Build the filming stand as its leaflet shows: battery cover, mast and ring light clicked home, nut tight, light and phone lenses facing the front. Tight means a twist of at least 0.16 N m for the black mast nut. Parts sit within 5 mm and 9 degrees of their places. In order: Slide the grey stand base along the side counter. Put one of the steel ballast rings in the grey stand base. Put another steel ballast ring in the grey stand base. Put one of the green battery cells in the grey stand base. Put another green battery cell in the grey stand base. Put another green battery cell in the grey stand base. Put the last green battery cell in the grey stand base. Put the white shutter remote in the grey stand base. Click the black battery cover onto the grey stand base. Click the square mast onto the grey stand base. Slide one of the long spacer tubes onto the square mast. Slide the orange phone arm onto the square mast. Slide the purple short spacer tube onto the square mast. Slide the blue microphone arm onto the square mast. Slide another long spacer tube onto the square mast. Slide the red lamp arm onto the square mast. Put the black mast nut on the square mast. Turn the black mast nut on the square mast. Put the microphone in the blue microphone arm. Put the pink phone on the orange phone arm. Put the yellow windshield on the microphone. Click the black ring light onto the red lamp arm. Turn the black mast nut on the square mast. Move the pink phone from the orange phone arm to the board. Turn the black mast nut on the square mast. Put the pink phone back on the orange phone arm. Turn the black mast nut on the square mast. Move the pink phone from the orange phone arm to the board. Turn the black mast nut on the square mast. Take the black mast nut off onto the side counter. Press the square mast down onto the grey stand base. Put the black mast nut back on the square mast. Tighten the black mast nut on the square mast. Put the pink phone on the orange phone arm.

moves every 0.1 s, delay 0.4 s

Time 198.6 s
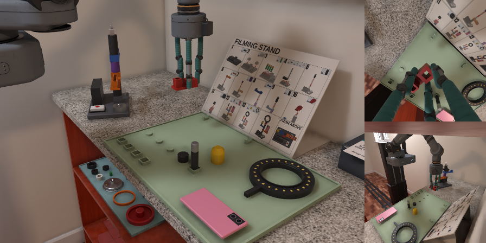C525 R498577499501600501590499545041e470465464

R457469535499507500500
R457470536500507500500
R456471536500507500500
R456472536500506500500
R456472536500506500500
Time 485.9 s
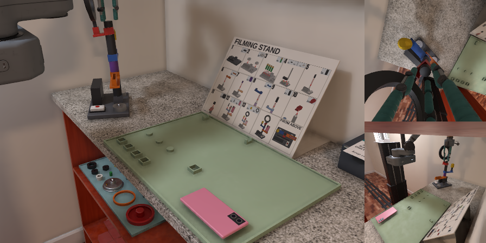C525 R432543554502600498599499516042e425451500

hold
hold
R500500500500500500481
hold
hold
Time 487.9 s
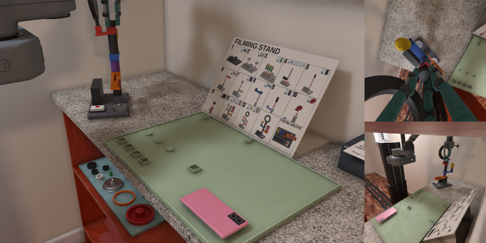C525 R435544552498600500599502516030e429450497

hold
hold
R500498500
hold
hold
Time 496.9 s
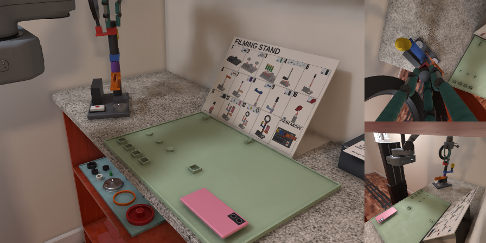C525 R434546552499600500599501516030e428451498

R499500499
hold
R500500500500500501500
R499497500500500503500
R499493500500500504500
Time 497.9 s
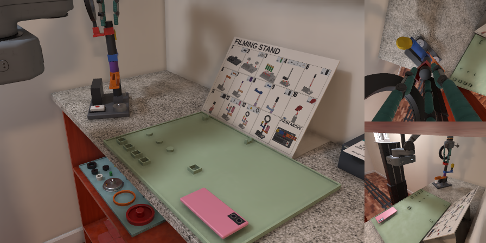C525 R431543553496600498599504516043e427451500

hold
hold
R500500500500500500460
R500500500500500500460
R500500500500500500460
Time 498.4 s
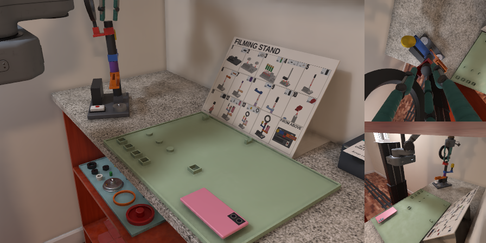C525 R431540553489599498598511517043e429451499

R500500500500500500464
hold
hold
hold
hold
R500501500
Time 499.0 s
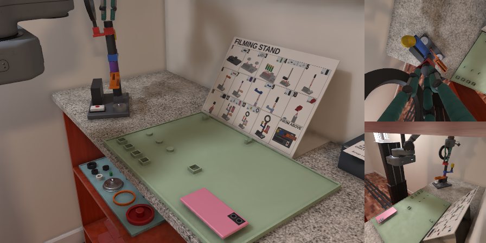C525 R431540553489599498598511517016e429451499

R500503500
R500505500
R500505500
R500504500
R500504500
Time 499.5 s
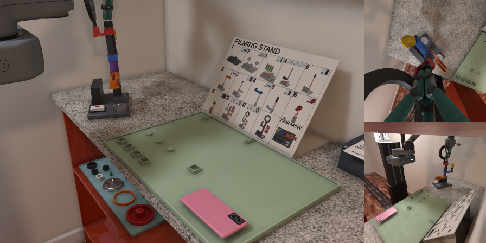C525 R431540553489599498598511517002e430452499

R500505500
R501506499
R503506497
R505506496
R506506496
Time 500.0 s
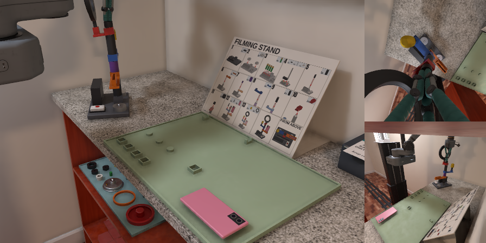C525 R431542553490599499598511517002e430452499

R505506496
R504506497
R503506498
hold
hold
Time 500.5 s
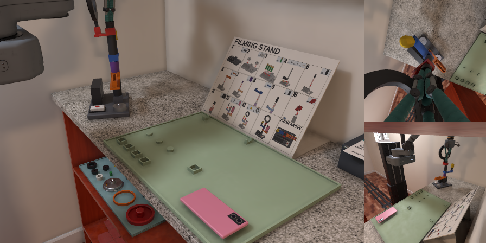C525 R433542552490599499598510517002e431451498

hold
R500507500
R501508501
R501511501
R500513501
R500515500
R499517500
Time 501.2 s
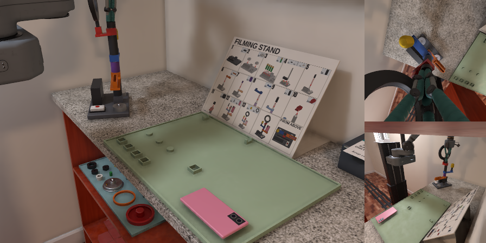C525 R434542551490599499598510517002e431451498

R499518500
R500519500
R500520500e506509505
Re507510505
hold
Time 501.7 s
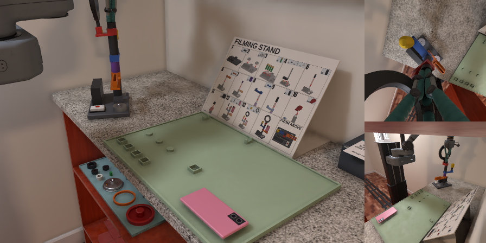C525 R434542551491600500598509517002e431451498

hold
hold
hold
R499519500
R499518500
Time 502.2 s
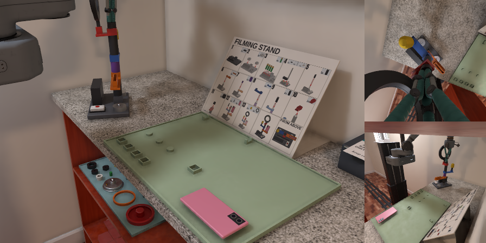C525 R434542551491600500598508517002e432452497

R499517500
R499514500
R499511500
R500508500
R500506500
R499504500
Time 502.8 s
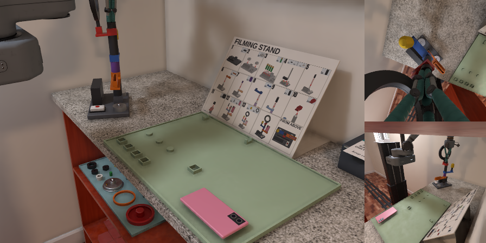C525 R434542551491600500598509517002e432452497

R498503501
R498501501
R499498500
R500496500
R500495500
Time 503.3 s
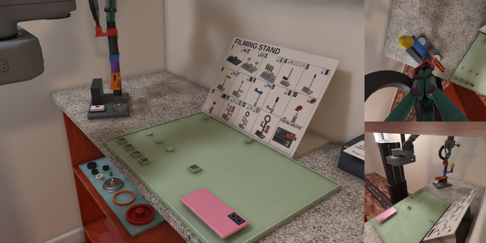C525 R434542552490599499598510517002e432452498

R500497500
R500499500
hold
hold
hold
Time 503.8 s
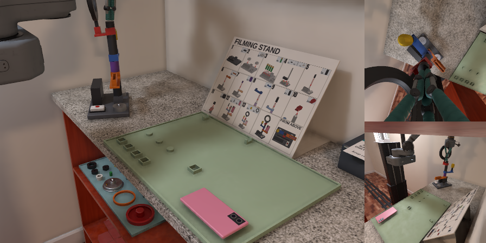C525 R433540552489599498598511517002e432451497

hold
R501501501
hold
hold
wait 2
R499498502501507501540
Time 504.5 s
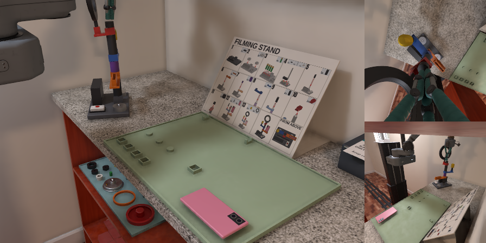C525 R434540552489599498598511517002e432452498

R498496503502514502500
R498496503503517502500
R499497503504517502500
R498498503504515502500
R499501502503512502500
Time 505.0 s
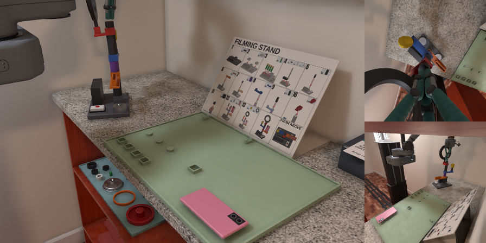C525 R433539553488599501599512507007e432451496

R499506501501507501500
R500510500
R500512500
R500512499
R500508500
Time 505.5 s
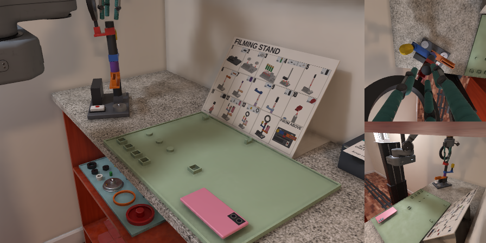C525 R433540554486599509597515484042e432448493

R501504500501500500481
R500502500
hold
hold
hold
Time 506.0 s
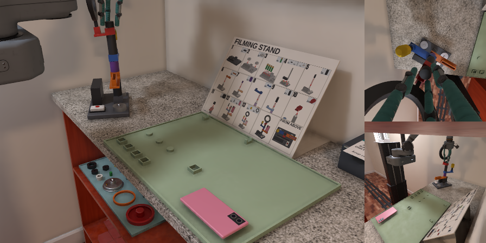C525 R433544554486599509597516483041e433450494

hold
R500500500500499500500
R500500500500492500500
R500500500499483501500
R500500501499474501500
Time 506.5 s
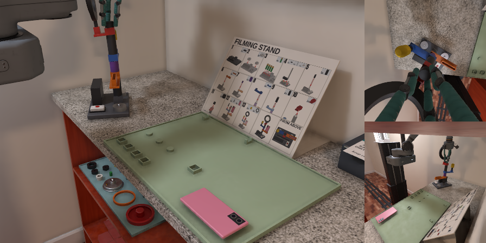C525 R433545554486599509597516483032e433449494

R499500501499466501500
R499500500499459501500
R499500500499454501500
R499501501498452501500
R498501501498453501500
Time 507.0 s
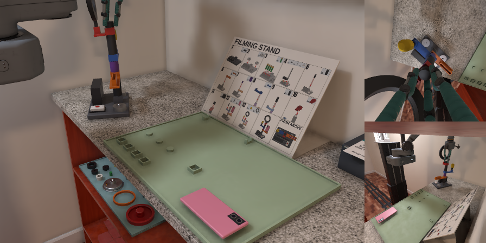C525 R433544554482598501595517528032e434453498

R498501500499457501500
R499501500499462501500
R499501500499469501500
R499501500499478501510
R500501500500489501507
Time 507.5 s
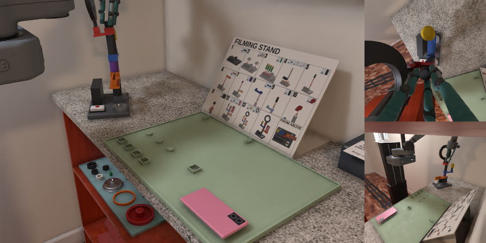C525 R432544554486598486548520585032e432461508

R500501500500496500500
hold
R500500500500502500500
R500500500500513500500
R501500499501525499500
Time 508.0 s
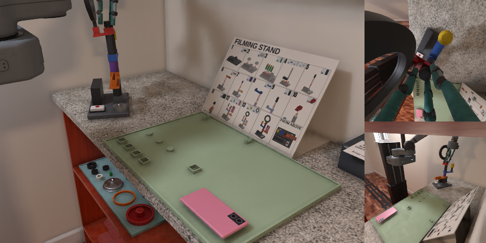C525 R432545554491598481516521596039e429463511

R501500499502537499500
R501499499502546499500
R500499499502550499500
R500499499502550498500
R500500499502550498500e503484475
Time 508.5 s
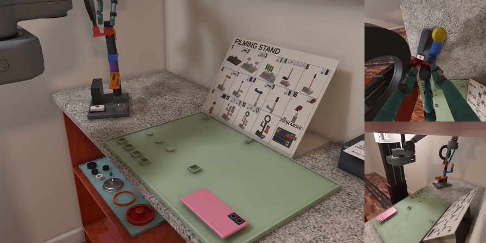C525 R432545554485598487555519581039e431461508

R499500499503549499500
R500499499502542499500
R500499500501532499484
R499500501501517500500
R500500501500505500500
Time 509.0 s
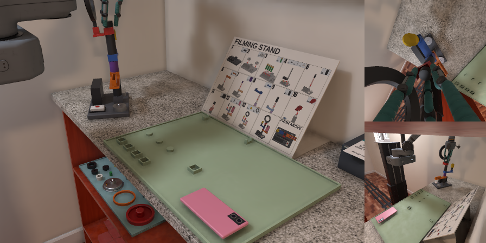C525 R432545553485599506599515505039e433452496

R501500500
R500500500500500500500
hold
R499500500500499500500
R500500500500492501500
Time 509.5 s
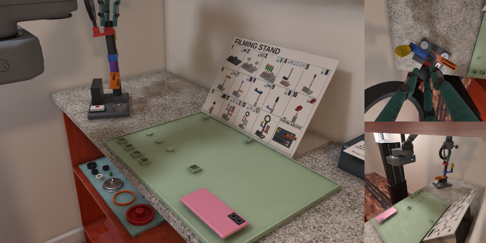C525 R432545554487599509598514484032e432449493

R500500500499484501500
R500500501499474501500
R500500501499465501500
R500500501498459502500
R500500501498454502500
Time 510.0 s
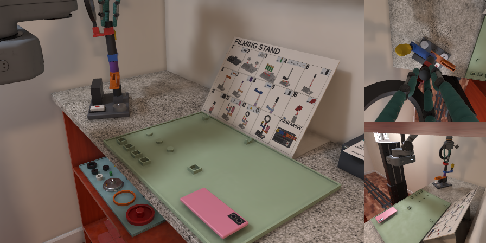C525 R432545553486599507599515495032e433450494

R499500501498452502500
R498500500499453502500
R498500500499457502500
R499500500499461502500
R499500500499470502500
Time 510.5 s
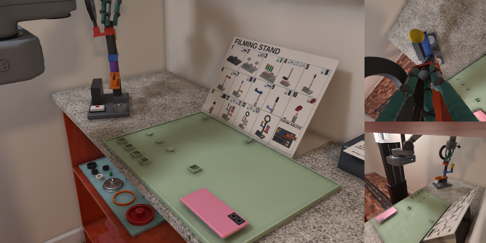C525 R432544554484598491573518565032e433458505

R499500500499479501500
R499500500500488501500
R500500499500496501500
hold
hold
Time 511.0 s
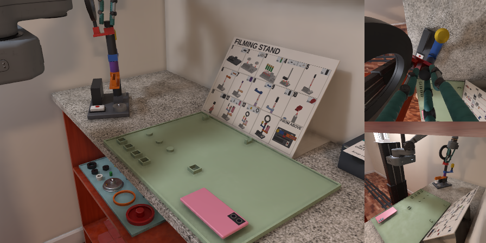C525 R432544554491598481520521596032e429463511

hold
R499500500499500501510
R499500500499500501506
R500500500
hold
R501500500500502500500
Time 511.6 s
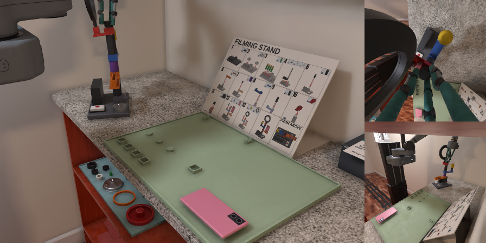C525 R432544554491598481517520596032e429463511

R500500500501512499500
R500500500501525499500
R500500499502537499500
R502499499502546499500
R501499499502550499500
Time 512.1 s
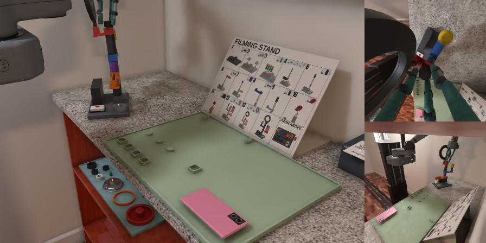C525 R432544554490598480520521596038e430463511

R500499499502550498500
R499500499502550498500e503484475
R499500499502549499500
R500499499502541499500
R500499500502532499485
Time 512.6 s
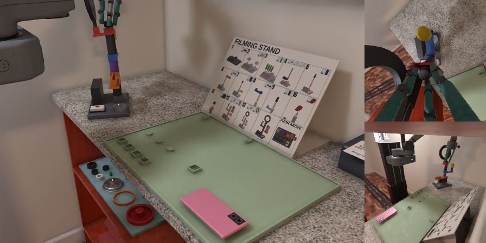C525 R432544554483598496586517547038e433455502

R499500501501518500500
hold
hold
hold
hold
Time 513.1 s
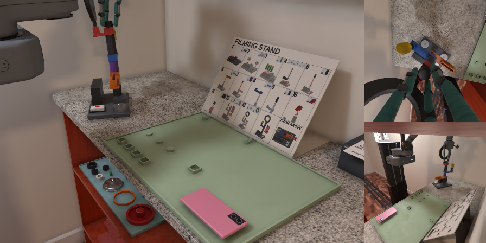C525 R432544553487599510598515485035e433449493

R500500500500499500500
R500500500499492500500
R500500500499483500500
R500500500499474501500
R500500500499466501500
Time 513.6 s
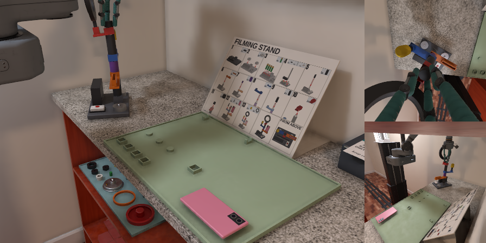C525 R432544554487599510598515484032e433449493

R500500501498459501500
R500500501498454501500
R499500501498452502500
R499500500498453502500
R499500500499457502500
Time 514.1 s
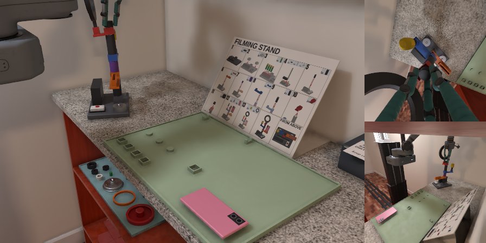C525 R432544554483599501595516528032e434454499

R499500500499462502500
R499500500499470501500
R499500500499478501510
R499500500500488501506
hold
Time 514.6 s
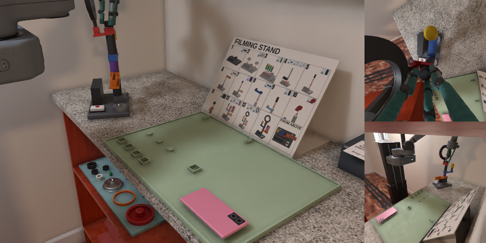C525 R432544554487598484542520589032e431462510

R501500499500500500500
R501500500500502500500
R500500500500512500500
R500500500501525499500
R501500499502537499500
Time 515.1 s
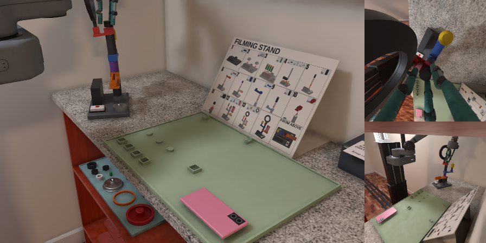C525 R432544554491598481516521596038e429463511

R501500499502546499500
R501500499502550499500
R500499500502550498500
R499499499502550498500e503485475
R499499499502549499500
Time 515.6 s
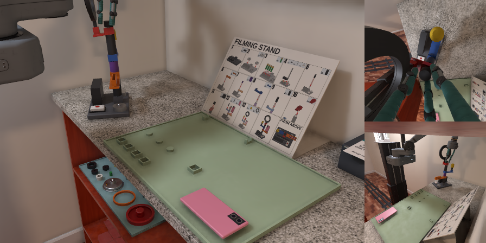C525 R432544554485598487555519581038e433459506

R500499499502542499500
R500499500501532499485
R499500500501517500500
R500501500500506500500
hold
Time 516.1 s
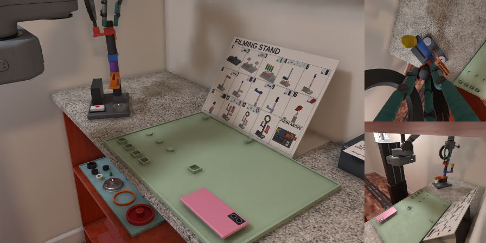C525 R432544553485599507599515499038e433451494

R501500500
hold
hold
hold
hold
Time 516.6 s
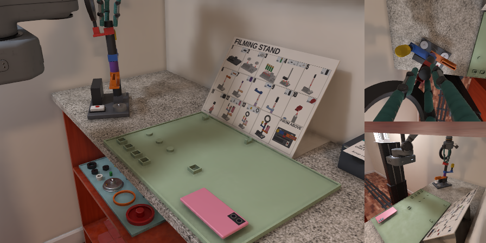C525 R432544553487599509597515483037e433450493

hold
R500500500500498500500
R500500500500492500500
R500500500500484501500
R500500501499474501500
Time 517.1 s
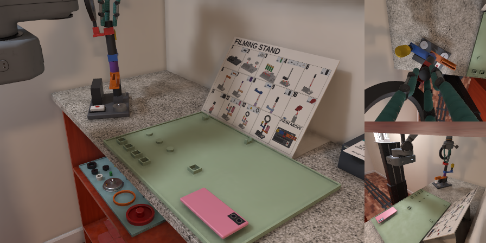C525 R432544553487599509598514483032e433450493

R500500501499466502500
R499500501499459502500
R499500501498454502500
R498500501498452502500
R498500501498453502500
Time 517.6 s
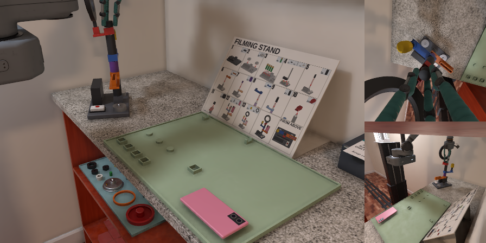C525 R432544553484599504598515513032e434453497

R498500500499456502500
R499500499499462502500
R499500500499470502500
R499500500499478501500
R499500500499488501500
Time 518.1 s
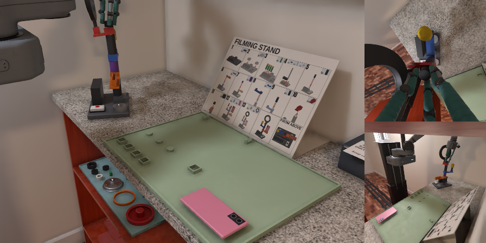C525 R432544554486598486555519582032e432461508

hold
R500500499500500501500
hold
hold
hold
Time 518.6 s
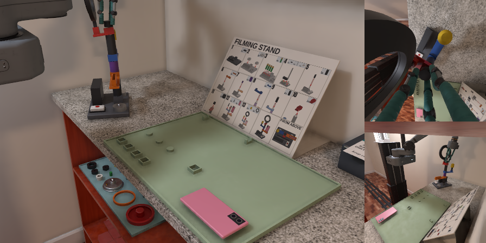C525 R432544554492598480516521596032e429463512

R500500500500500501510
R500500500500500501506
hold
R500500500
R500500500500502500500
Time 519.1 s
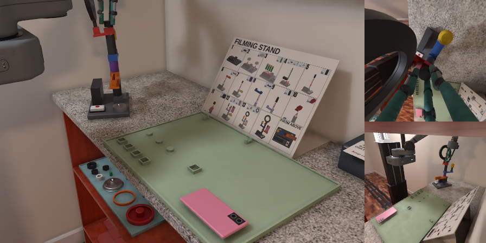C525 R432544554491598481516521596033e429463511

R500500500500512499500
R501500499501525499500
R501500499502537499500
R501499499502546499500
R500499499502550499500
